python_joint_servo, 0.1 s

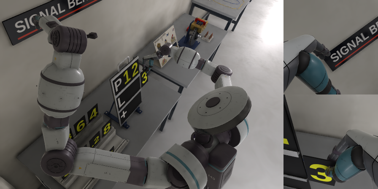R joints 84 61 -65 85 94 -61 20, 779 -365 328, -22 40 -89, 97 14 -18, 0, tips 22 46 153, 30 65 155, 6 67 154. L joints 120 46 -36 94 55 -98 28, 718 338 961, 49 0 -87, -87 0 -49, 119, tips 21 14 152, 30 -130 154, 6 -130 154. Torso joints 509. Camera -5 595 1511, 40 -50 -77, -68 -73 11
right.servo_j([1.475, 1.062, -1.127, 1.476, 1.632, -1.061, 0.344])
right.gripper.move(0.000)
right.move_thumb(0.022, 0.046, 0.153)
right.move_index(0.030, 0.065, 0.155)
right.move_middle(0.006, 0.067, 0.154)
left.servo_j([2.086, 0.797, -0.635, 1.641, 0.954, -1.711, 0.484])
left.gripper.move(0.119)
left.move_thumb(0.021, 0.014, 0.152)
left.move_index(0.030, -0.130, 0.154)
left.move_middle(0.006, -0.130, 0.154)
torso.move(0.509)

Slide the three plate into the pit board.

right.servo_j([1.473, 1.062, -1.129, 1.493, 1.620, -1.052, 0.364])
right.move_thumb(0.024, 0.057, 0.149)
right.move_index(0.029, 0.057, 0.152)
right.move_middle(0.006, 0.064, 0.153)
